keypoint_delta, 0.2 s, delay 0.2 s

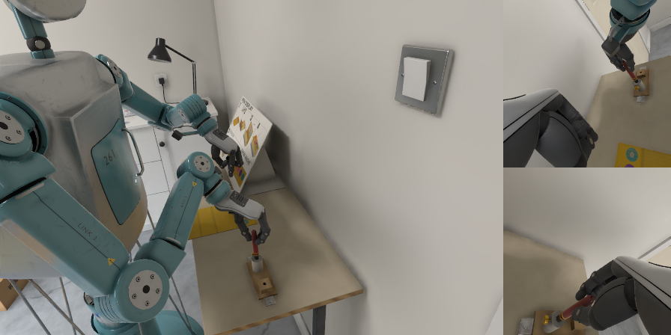R -36 498 563, 8 100 -2, 94 -8 -33, 9, tips 16 34 125, 24 58 126, 7 58 125. L -100 430 777, 7 100 -4, -88 8 47, 0, tips 21 -44 80, 17 -48 124, 6 -44 74. Base. Camera 1353, -4 47 88, 100 8 0

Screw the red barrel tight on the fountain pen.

R500500496488502493512500521t500495499i500506500m500506500 L500500500t500500500i500500500m500500500 B500500500
